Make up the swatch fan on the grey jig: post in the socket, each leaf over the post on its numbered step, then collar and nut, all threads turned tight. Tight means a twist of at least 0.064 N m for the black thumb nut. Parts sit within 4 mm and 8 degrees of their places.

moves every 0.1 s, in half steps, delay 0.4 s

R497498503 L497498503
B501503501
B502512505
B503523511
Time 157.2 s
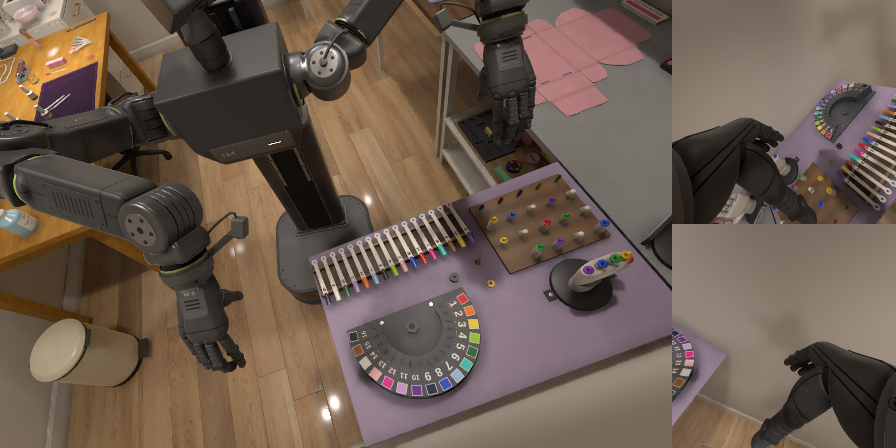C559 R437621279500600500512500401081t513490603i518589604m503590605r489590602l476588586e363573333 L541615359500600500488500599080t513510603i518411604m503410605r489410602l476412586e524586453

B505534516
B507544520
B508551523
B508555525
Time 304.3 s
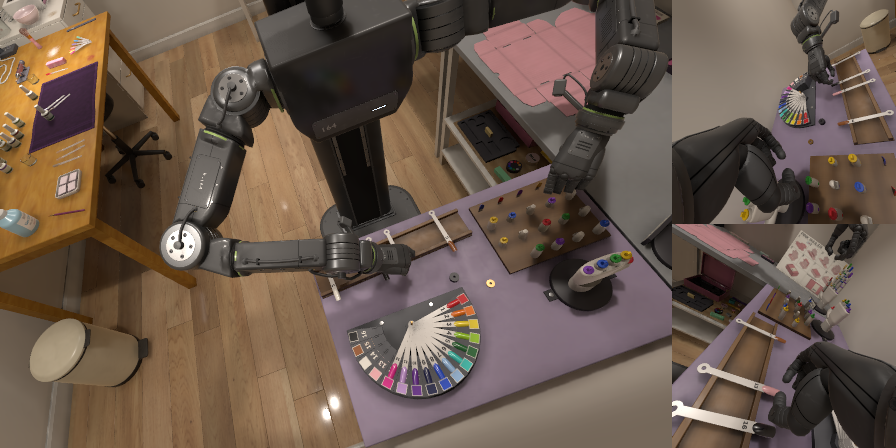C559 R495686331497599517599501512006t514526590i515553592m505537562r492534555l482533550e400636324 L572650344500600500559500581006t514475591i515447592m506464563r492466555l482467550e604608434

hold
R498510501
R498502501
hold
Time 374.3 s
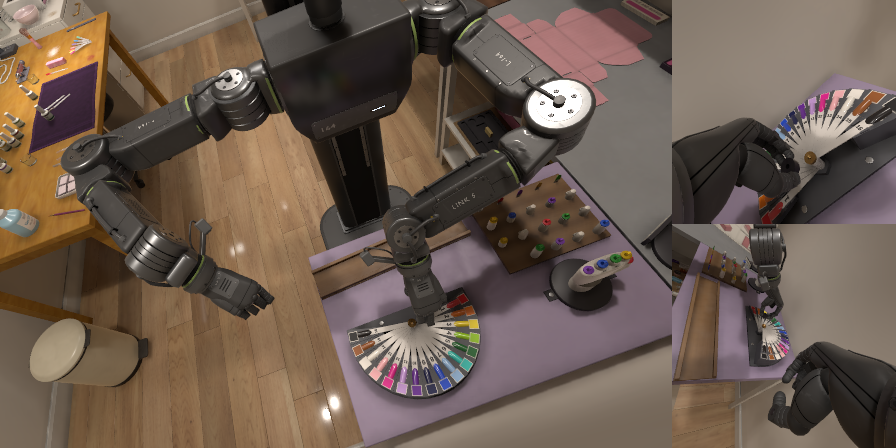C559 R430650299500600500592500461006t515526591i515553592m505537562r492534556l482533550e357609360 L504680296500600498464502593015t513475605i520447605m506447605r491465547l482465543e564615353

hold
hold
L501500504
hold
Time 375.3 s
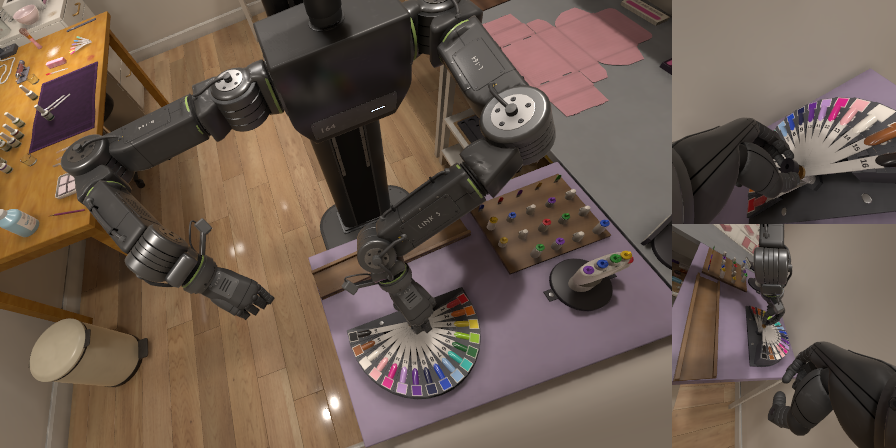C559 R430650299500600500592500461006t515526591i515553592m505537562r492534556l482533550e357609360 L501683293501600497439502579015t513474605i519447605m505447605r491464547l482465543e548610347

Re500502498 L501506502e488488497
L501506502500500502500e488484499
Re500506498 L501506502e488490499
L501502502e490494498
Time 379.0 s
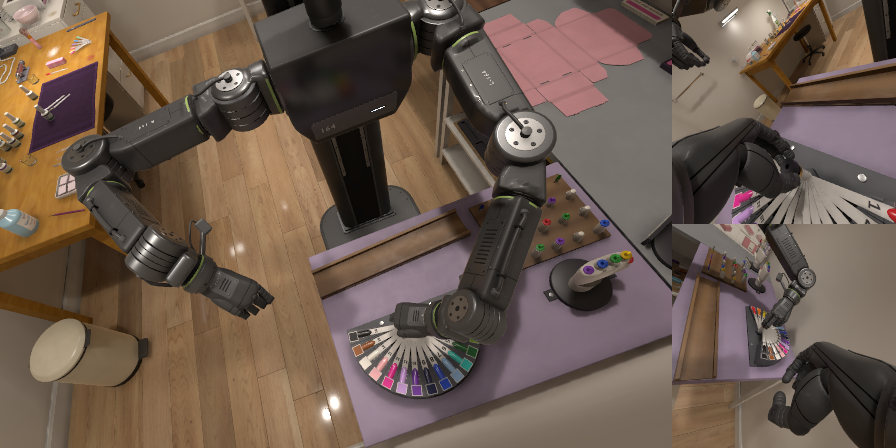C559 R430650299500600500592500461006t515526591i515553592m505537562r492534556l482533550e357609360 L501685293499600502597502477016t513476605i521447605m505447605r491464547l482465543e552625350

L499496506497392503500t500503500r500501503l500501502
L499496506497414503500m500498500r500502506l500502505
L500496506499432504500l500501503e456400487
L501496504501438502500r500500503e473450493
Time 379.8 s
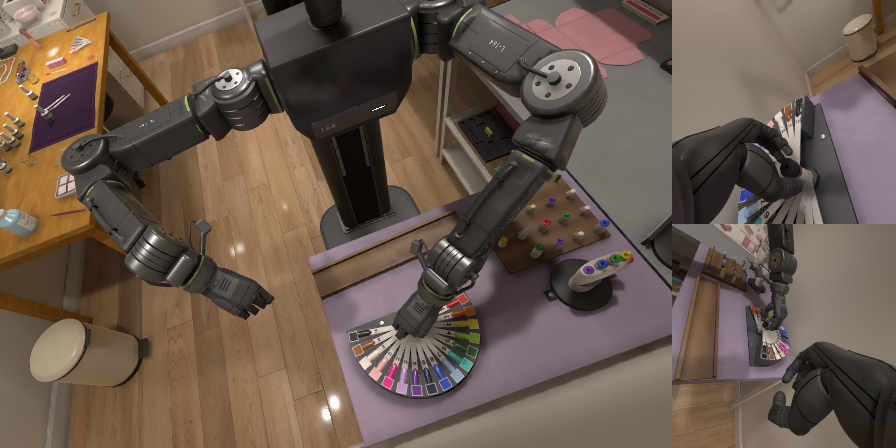C559 R430650299500600500592500461006t515526591i515553592m505537562r492534556l482533550e357609360 L501685292500600499571500570028t512481605i520441605m505441605r491466553l481467547e562600353

L499494498496364499500l500500501e439546474
Re500496498 L500498502500364500500l500500501e406516465
Re500500498 L499498504500390498500t500494500i499504500m500505500l500500501e401486468
L501498502499432498500e427480479
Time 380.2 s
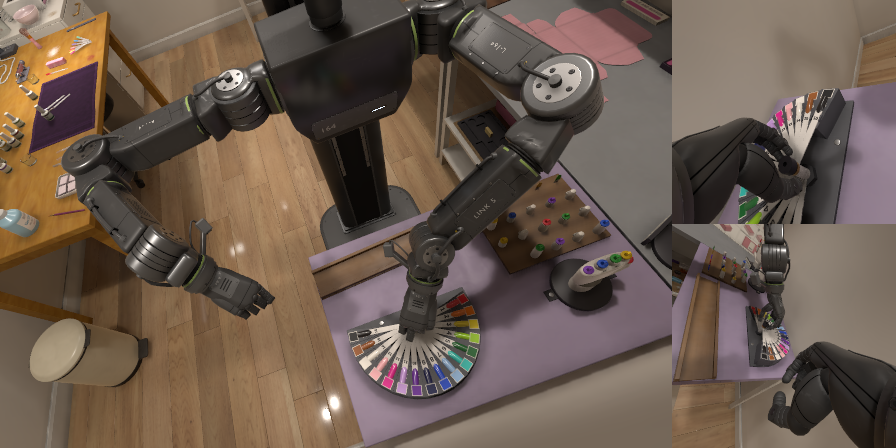C559 R431650299500600500592500461006t515526591i515553592m505537562r492534556l482533550e357609360 L501685293500600501525499597028t512481605i520441605m505440605r491466555l482467548e562605352

Lt500494500i500504500m500505500e459476491
Re500502498 Lt500495500i500504500m500505500
L501498502500500500500t500499500i500504500m500503500
Li500505500m500500499
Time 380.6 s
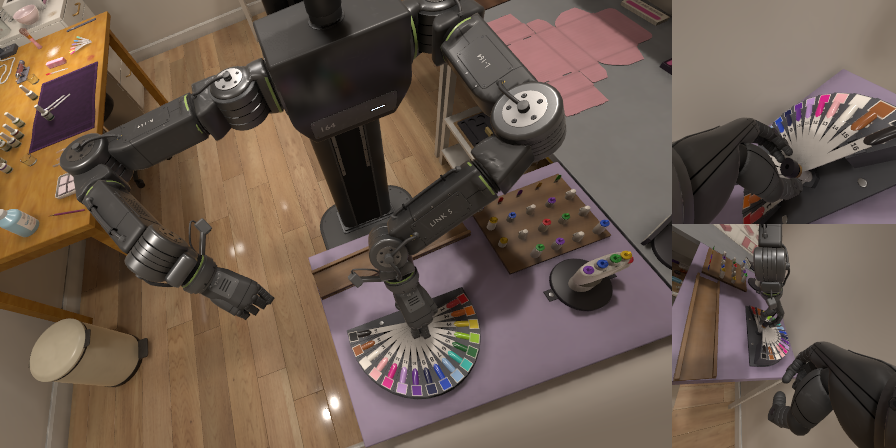C559 R430650299500600500592500461006t515526591i515553592m505537562r492534556l482533550e357609360 L501685292499600500449499586026t512480605i520441605m505441605r491466555l482467549e550609347

Lt500496499i500501500m500502499
Lt501489497i500501499m500504498r500500499
L501500502500526500500t502485496i499503499m500507498r500500497l501500498
L501500504502568500500t501487496i499505498e556502514
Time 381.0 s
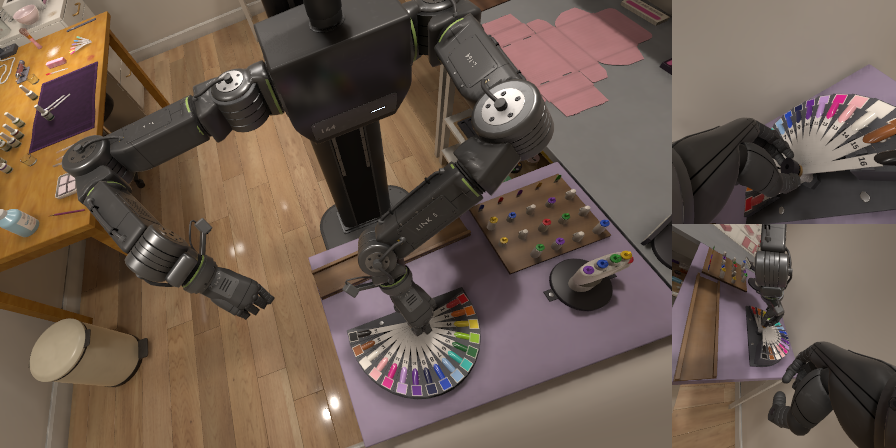C559 R430650299500600500592500461006t515526591i515553592m505537562r492534556l482533550e357609360 L501684292500600499439500579017t512477605i520447605m505446606r491466555l482467550e545605346

L501498504502606500500e594516528
Re500500498 L503498505500626500500i499506498r500500498l501500498e606532538
L503498503500634502500t500486496i499507498m500508497r500500498
L503500505500638502500t500485495r500500498l500500498
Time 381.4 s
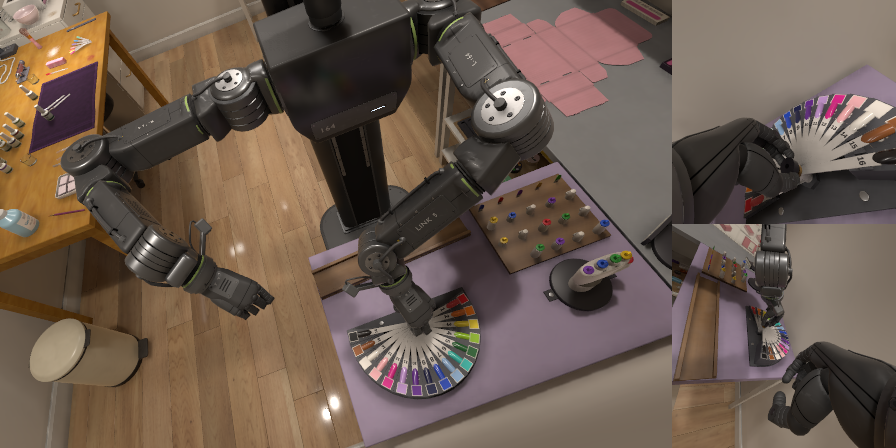C559 R430650299500600500592500461006t515526591i515553592m505537562r492534556l482533550e357609360 L501685292500600500446500584015t513474605i520446605m505446605r492466554l482467549e548605347

L501500504500628502500r500500498l500500498
L501498502497608503500r500500498
L501496496497590503500r500499498l500499498
L501498496498584501500
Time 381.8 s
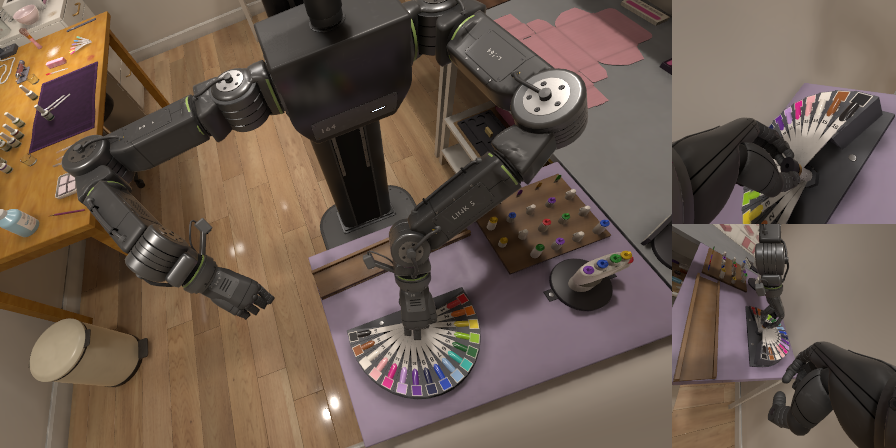C559 R431650299500600500592500461006t515526591i515553592m505537562r492534556l482533550e357609360 L501685293501600501518498598014t513474605i520447605m505447605r492466551l483467546e563607353

L502498499500594502500
L503498503500608502500r500499499l500499499e481596495
L503498505501622504500
L499498504499628504500
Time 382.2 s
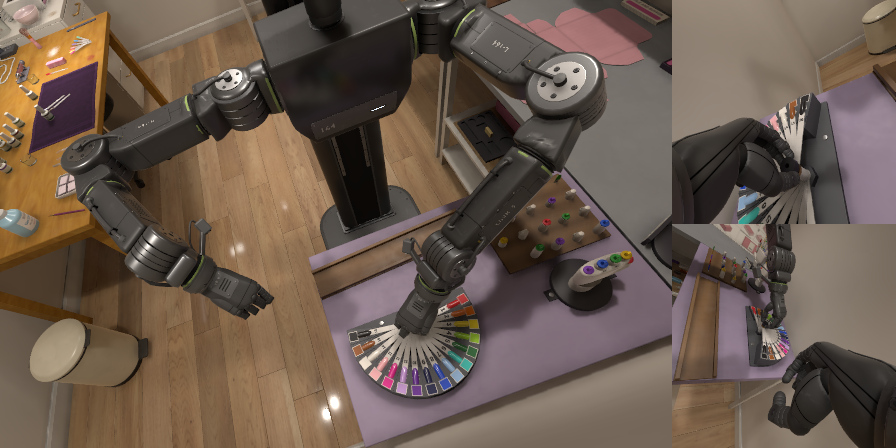C559 R430650299500600500592500461006t515526591i515553592m505537562r492534556l482533550e357609360 L501685293501600501569499572014t513474604i520447605m505447605r492466549l482467544e565605354

L497498505499598504500
L499498506500556502500i499507498r500499499
hold
hold
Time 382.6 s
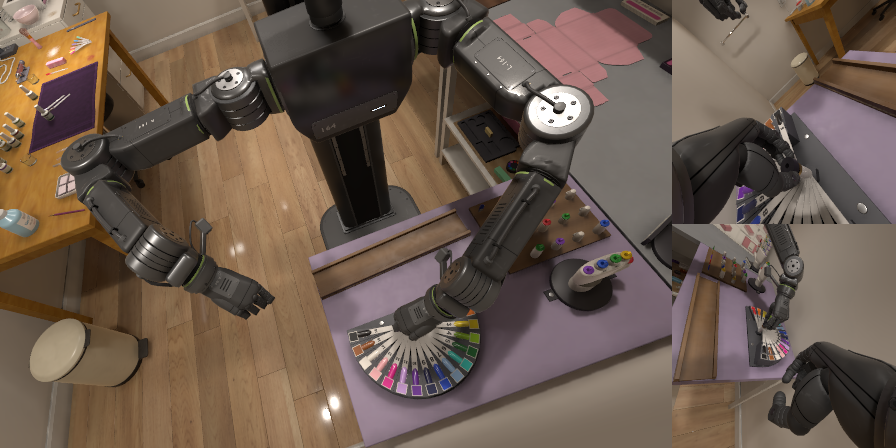C559 R431650299500600500592500461006t515526591i515553592m505537562r492534556l482533550e357609360 L501685292502600501598498519014t513474604i520447605m505447605r492465548l482465543e563620353

hold
hold
hold
L501498502500498500500t499491498i499505499m500505499
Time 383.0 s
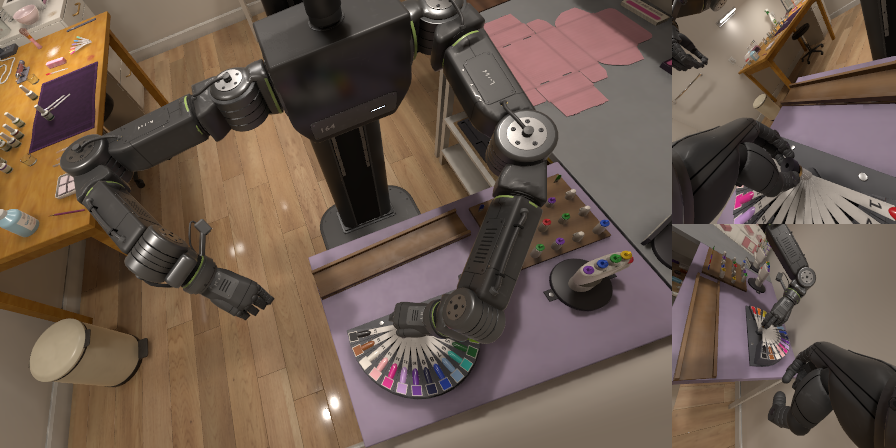C559 R430650299500600500592500461006t515526591i515553592m505537562r492534556l482533550e357609360 L501685293499600500597501475014t513474604i521447605m505447605r492464547l482465543e552625350

L501498502500496500500t500498500i500501500m500501500
L501498502500494500500t500501500i500499500m500499500
L501498502498486500500t500501500i500498500m500498500
L501500502498450500500t500501500i500498500m500498500e550484515
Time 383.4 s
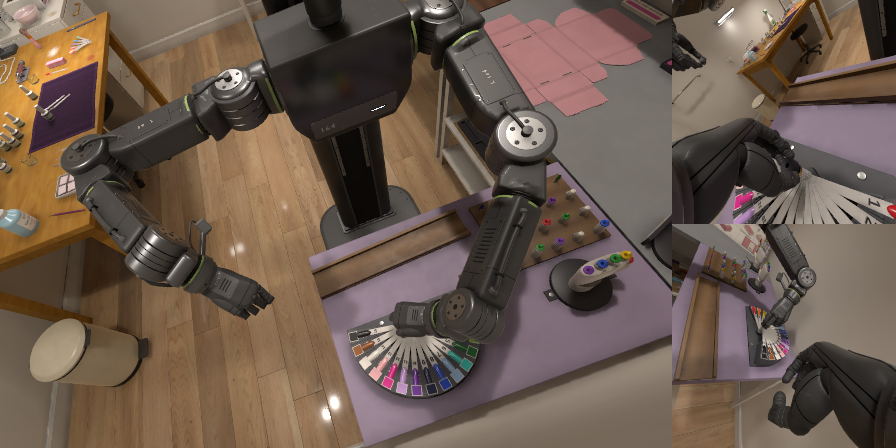C559 R430650299500600500592500461006t515526591i515553592m505537562r492534556l482533550e357609360 L501685293500600500597500475015t513474605i521447605m505446606r492464547l482465543e552625350

L501500502498410500500t500502500i500497500m500497500
L501498504500382500500t500505500i500495500m500496500r500501502l500500501
L499496504500376502500r500501503l500501503e548402514
L497496505499392504500i499498500r500503504
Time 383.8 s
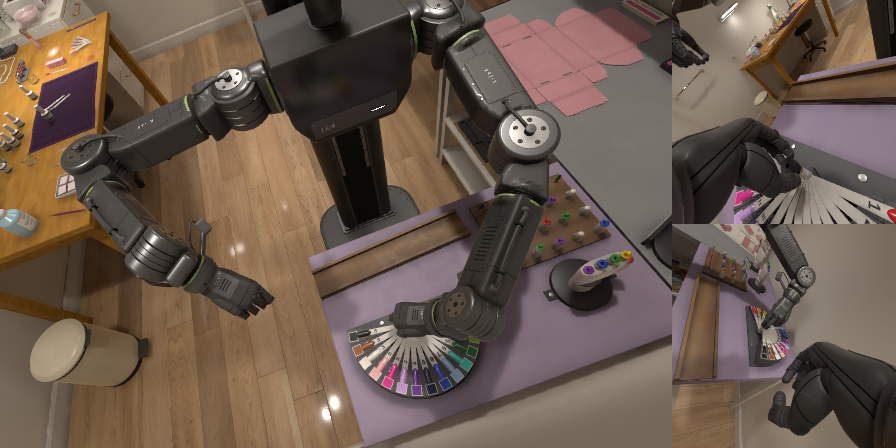C559 R430650299500600500592500461006t515526591i515553592m505537562r492534556l482533550e357609360 L501685292500600500598500481018t513476605i521445605m505445606r492464547l482465543e553625350

L499496504499412504500r500501505l501501504e470378488
L500498506499428504500l500500503e460410488
L500498506501432502500r500499503e483464496
L500500506501416502500m500500499r500500502l500500501e512526503
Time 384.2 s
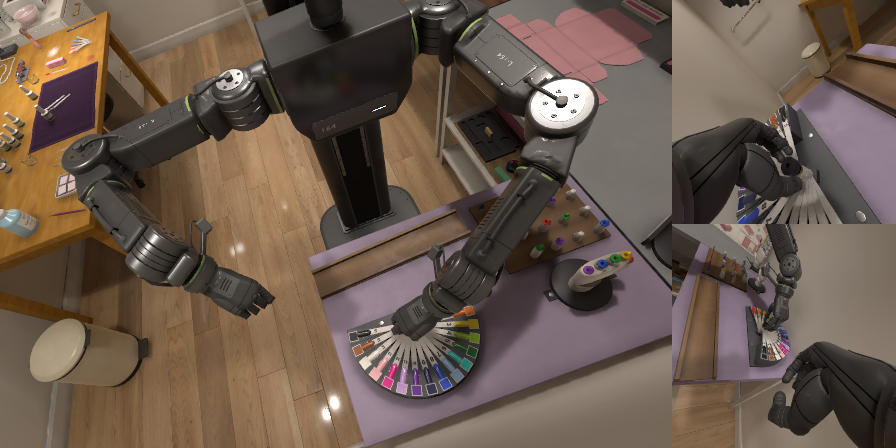C559 R431650299500600500592500461006t515526591i515553592m505537562r492534556l482533550e357609360 L501685292502600500584498554027t513480605i521440605m506440606r492466550l482466545e565609354

L502498500498392501500l501501502
L503494497496374501500e488572489
L501492496494366500500
L500496498496364499500e429536471
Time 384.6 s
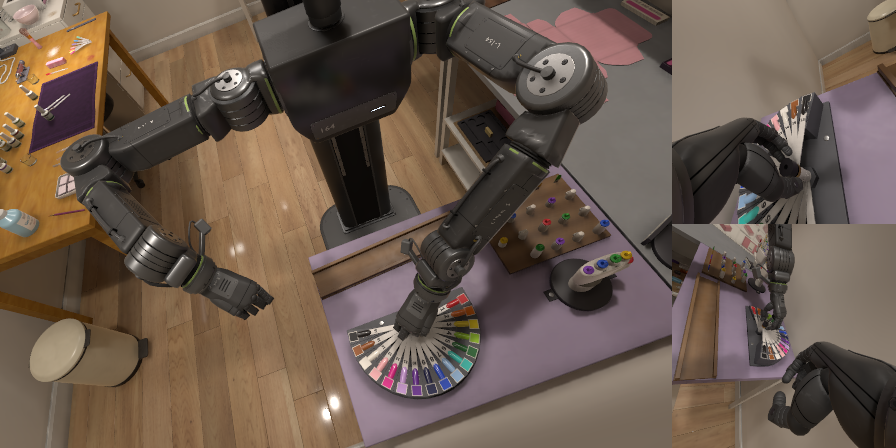C559 R430650299500600500592500461006t515526591i515553592m505537562r492534556l482533550e357609360 L501685293501600502553498585028t513481605i520440605m506440606r492466554l482466548e562600353

L500498502499368498500t500497499i500502500m500501500e400504464
L500498502499402498500t500493499i500505500m500505500e406482472
L499498504499446498500t500494500i500505500e440476485
L501496502i500505500m500505500e470476494
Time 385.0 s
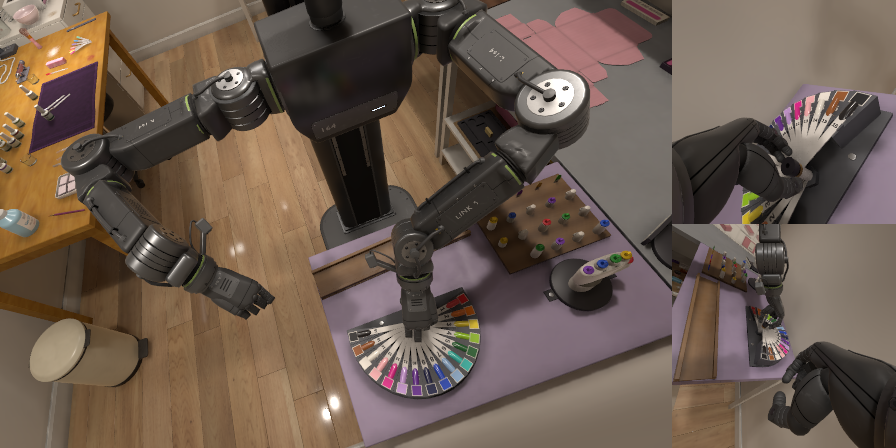C559 R430650299500600500592500461006t515526591i515553592m505537562r492534556l482533550e357609360 L501685293499600500478500598028t513481605i520440605m505440605r492466555l482467550e557610350

Lt500497500i500505500m500505500e484480498
Lt500501500i500506500m500499500
Lt500496499i500502499m500501499
Lt500489497i499503498m500503498r500500499l500500499
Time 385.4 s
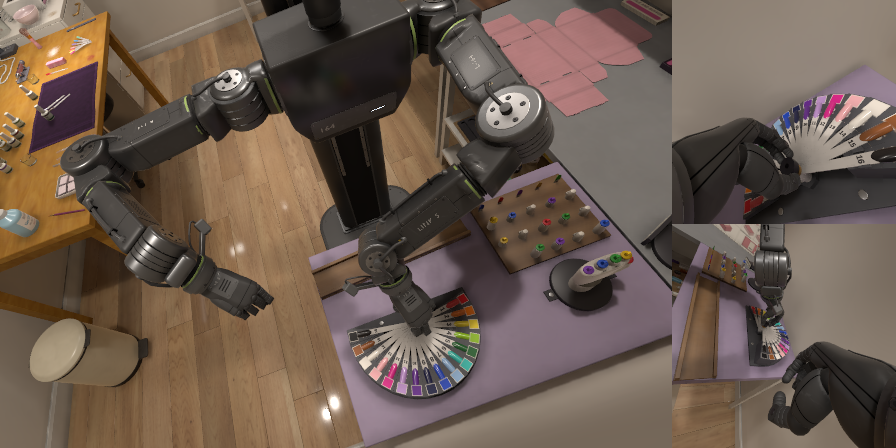C559 R430650299500600500592500461006t515526591i515553592m505537562r492534556l482533550e357609360 L501685293500600499439501580018t513476605i520445606m506445605r492466555l482467550e546607346

L501500502500504500500t501486496i499503498m499505498r500500497l500500498
L501500502500538500500t501490497
L501500502502580500500t502490497i499505498l501500498e570512518
L503498505502614500500t501489497i499506498m500506498r500500498l501500498e598518529
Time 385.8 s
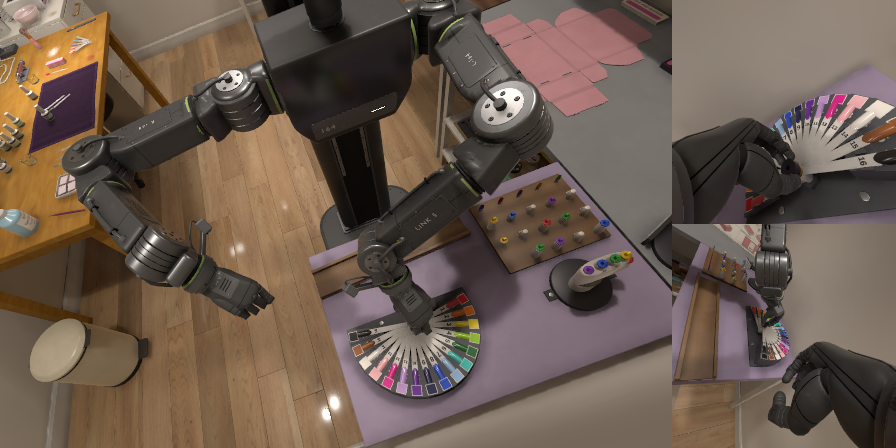C559 R430650299500600500592500461006t515526591i515553592m505537562r492534556l482533550e357609360 L501684292500600500439501579017t513476605i520447606m506445605r492466555l482467550e544605346

L503498505500630502500t501488496i499507498r500500498
L503498505500636502500t500486496i499508498m500507498r500500498l500500498
L500500506500636502500r499500498l500500498e538462520
L501498504500620502500r499500498
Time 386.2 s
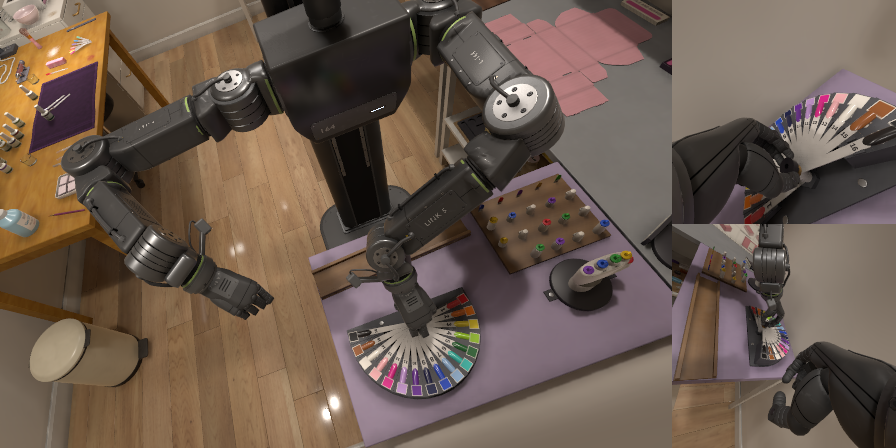C559 R430650299500600500592500461006t515526591i515553592m505537562r492534556l482533550e357609360 L500685292501600501464500593015t513474604i520447605m505446605r492466552l483467547e549605347

L502496499497596503500r500499498l500499498e500476502
L503496495497578503500
L503498497498572501500
L504498501500584500500
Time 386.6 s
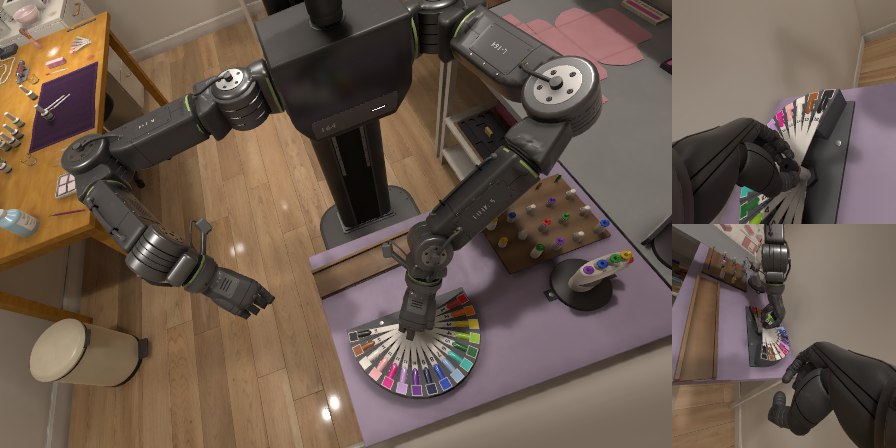C559 R430650299500600500592500461006t515526591i515553592m505537562r492534556l482533550e357609360 L501685294501600502551498586014t513474604i520447605m504446605r492466549l482467545e562602353

L501498502500602502500t501486495r499499499l500499499
L501498504501618502500
L499500504501628504500e412560471
L499498506499606504500
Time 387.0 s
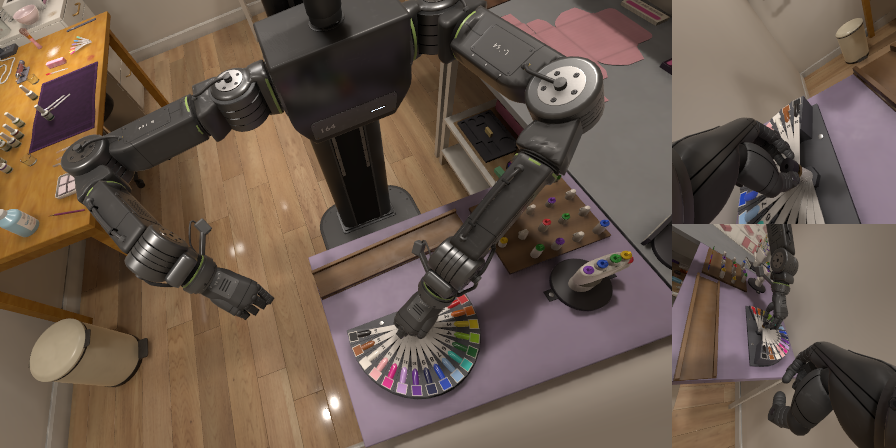C559 R430650299500600500592500461006t515526591i515553592m505537562r492534556l482533550e357609360 L501685292501600500581499559014t513474604i520447605m504446605r492466548l482466543e565606354

L499496506499564504500
hold
L501498504
hold
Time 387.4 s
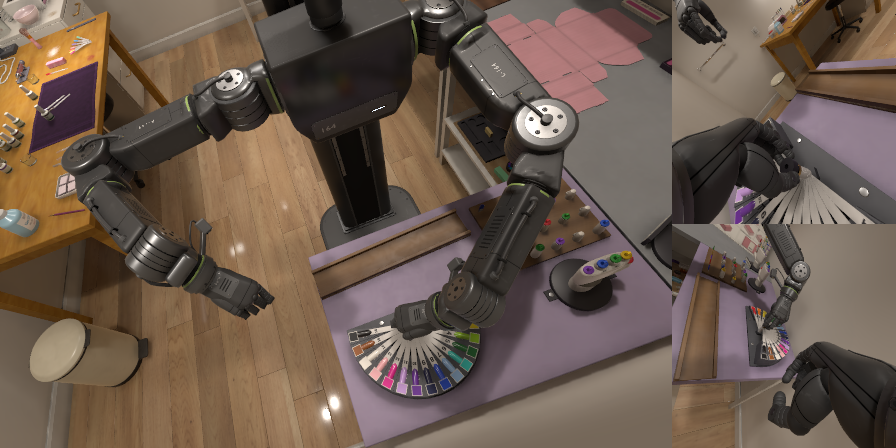C559 R430650299500600500592500461006t515526591i515553592m505537562r492534556l482533550e357609360 L501685292500600501599500487014t513474604i520447605m504446605r491465547l482465543e556623351

hold
Lt500487496r500499500
Lt500494498i499503499m500503498
L501498502498496500500t500501500i500499500m500499500r500501500
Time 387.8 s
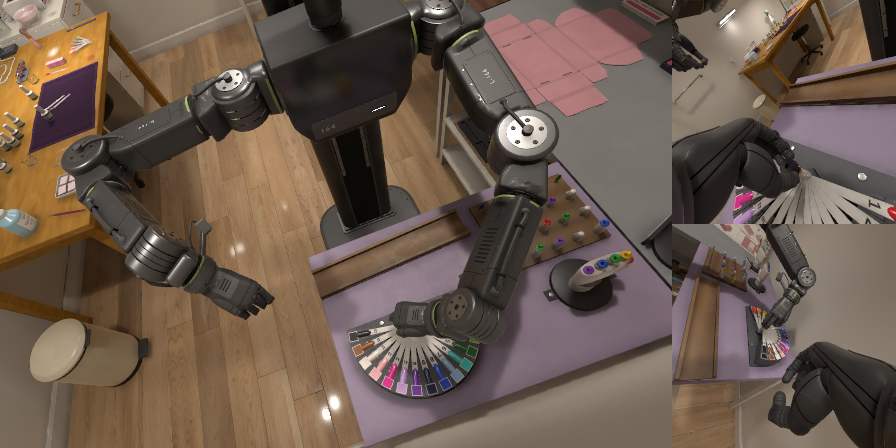C559 R430650299500600500592500461006t515526591i515553592m505537562r492534556l482533550e357609360 L501685293499600500597501476014t513474604i520447605m504446605r491465547l482465543e553624350

Lr500501500
L501498502500486500500t500501500i500498500m500498500
L502500500500450498500t500502500i500498500m500498500
L502500500500410498500t500503500i500497500m500497500
